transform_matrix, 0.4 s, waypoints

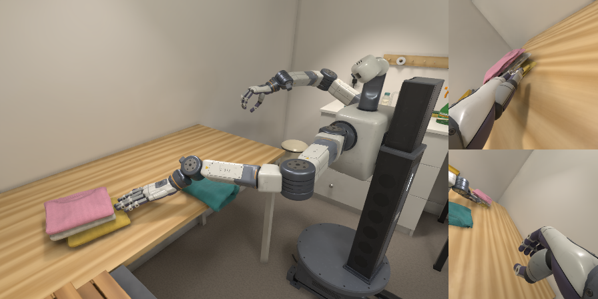R 482 261 987, 19 44 -88, 34 81 48, 27, tips 15 26 124, 21 67 125, 4 68 126, -12 68 122, -27 70 109. L 347 865 764, 14 30 -94, -39 -86 -33, 28, tips 55 -104 74, 27 -143 97, 4 -151 105, -18 -145 97, -40 -122 85. Base. Camera -340 1115 1315, 69 -59 -42, -65 -76 1
right matrix: -0.923 0.337 0.186 0.482 0.385 0.812 0.439 0.261 -0.003 0.477 -0.879 0.987; gripper: 0.027; thumb: 0.015 0.026 0.124; index: 0.021 0.067 0.125; middle: 0.004 0.068 0.126; ring: -0.012 0.068 0.122; little: -0.027 0.070 0.109
left matrix: 0.910 -0.390 0.139 0.347 -0.414 -0.860 0.299 0.865 0.003 -0.330 -0.944 0.764; gripper: 0.028; thumb: 0.055 -0.104 0.074; index: 0.027 -0.143 0.097; middle: 0.004 -0.151 0.105; ring: -0.018 -0.145 0.097; little: -0.040 -0.122 0.085
base: 0.000 0.000 0.000

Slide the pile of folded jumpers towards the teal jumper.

right matrix: -0.923 0.337 0.186 0.482 0.385 0.812 0.439 0.261 -0.003 0.477 -0.879 0.988; gripper: 0.026; index: 0.021 0.068 0.125; middle: 0.004 0.068 0.125; little: -0.028 0.069 0.109
left matrix: 0.911 -0.391 0.130 0.347 -0.412 -0.861 0.298 0.864 -0.004 -0.325 -0.946 0.751; gripper: 0.029; middle: 0.004 -0.154 0.101; ring: -0.017 -0.145 0.098; little: -0.040 -0.123 0.085
